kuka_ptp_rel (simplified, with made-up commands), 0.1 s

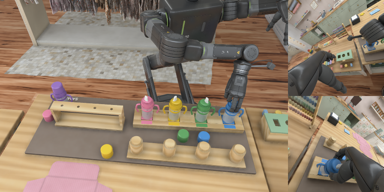R joints 106 6 -100 89 68 -100 119, 521 5 142, 0 0 -100, 79 -61 0, 47, tips 15 16 124, 24 77 125, 6 79 125, -10 42 56, -22 42 51. L joints 117 63 -63 126 92 -105 62, 375 246 351, 0 0 -100, -100 0 0, 96, tips 15 12 123, 21 -106 124, 4 -106 125, -13 -107 122, -28 -104 102. Torso joints 228. Base. Camera 1028 -556 855, -67 20 -71, 30 95 -1

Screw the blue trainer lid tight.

R: PTP_REL {A1 0.35, A2 2.78, A3 -0.17, A4 4.11, A5 -2.45, A6 4.31, A7 -5.75}
R: GRIP(48.4)
L: PTP_REL {A1 0.02, A2 -0.06, A3 0.00, A4 0.01, A5 0.01, A6 -0.03, A7 0.06}
